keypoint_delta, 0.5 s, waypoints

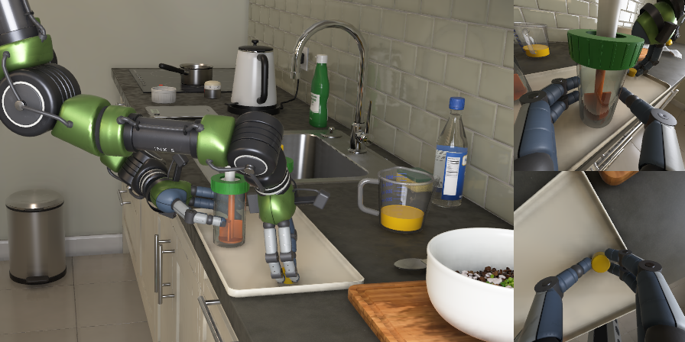R 69 477 1105, 20 98 -5, -22 0 -98, 18, tips 0 -18 144, 12 16 146, -12 17 146. L -38 445 1264, 91 17 -39, -39 0 -92, 51, tips 0 34 145, 12 -34 146, -12 -34 146. Camera 501, 1 27 96, 100 -4 0

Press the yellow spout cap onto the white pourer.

R489438519495501484504501515t500524489i500479491m500480492 L500500500506500514495500487t500466489i500530490m500530490
